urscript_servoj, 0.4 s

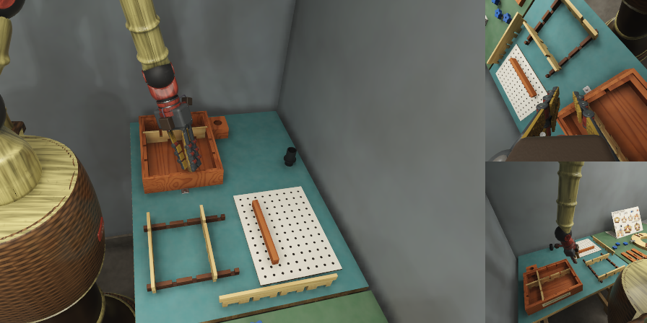R joints -41 29 18 120 116 -27 42, 433 200 1005, 26 -31 -91, -82 44 -38, 30. Torso joints 410. Base. Camera 432 -581 1743, 15 72 -68, 99 -14 8
servoj([-0.7105, 0.5115, 0.3173, 2.0972, 2.0251, -0.4655, 0.7345])
rq_move(198)
set_torso([0.410])
set_base([0.000, 0.000, 0.0000])

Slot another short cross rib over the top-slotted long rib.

servoj([-0.4990, 0.5824, 0.2100, 2.1499, 2.1120, -0.4953, 0.1009])
set_base([0.000, 0.000, 0.0004])
